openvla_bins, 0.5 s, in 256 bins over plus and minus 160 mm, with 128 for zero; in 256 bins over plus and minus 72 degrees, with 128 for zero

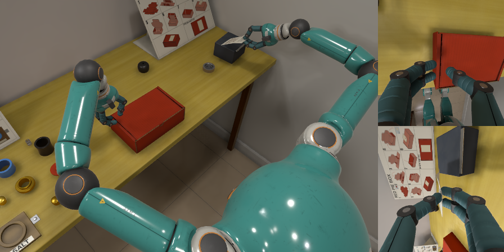R 246 -371 1235, -68 -7 73, 39 81 44, 0, tips 0 -6 145, 12 7 146, -12 7 146. L -245 -33 971, 8 45 89, 70 -66 27, 16, tips 0 17 145, 12 -16 147, -12 -16 146. Base. Camera 883, 5 -63 -78

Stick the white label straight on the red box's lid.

62 178 84 128 130 130 0 128 128 128 128 128 128 128 128 128 128 128 128 128 128 128 32 128 128 128 128 128 128 128 128 128 128 128 128
